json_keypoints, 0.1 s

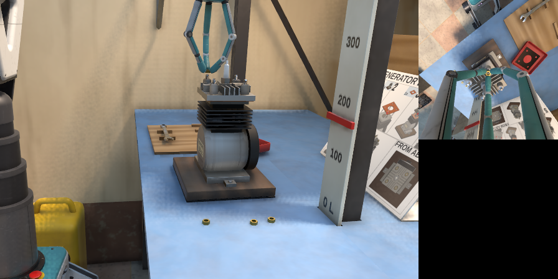R 549 -165 1027, 0 0 -100, 85 52 0, 10, tips 0 -12 199, 10 6 199, -10 5 199. Camera 443 -1052 1121, 13 95 -29, 99 -12 5
{"arm": {"points": [549.8, -164.8, 1146.7, 536.3, -172.7, 1026.7, 562.4, -156.9, 1026.6], "thumb": [0.0, -11.5, 199.1], "index": [10.3, 5.7, 198.9], "middle": [-10.3, 5.5, 199.1]}}

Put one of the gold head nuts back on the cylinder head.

{"arm": {"points": [549.9, -165.0, 1142.4, 541.0, -170.3, 1022.4, 557.9, -159.6, 1022.4], "thumb": [0.0, -10.0, 198.6], "index": [8.0, 5.0, 198.9], "middle": [-8.2, 4.1, 198.3]}}
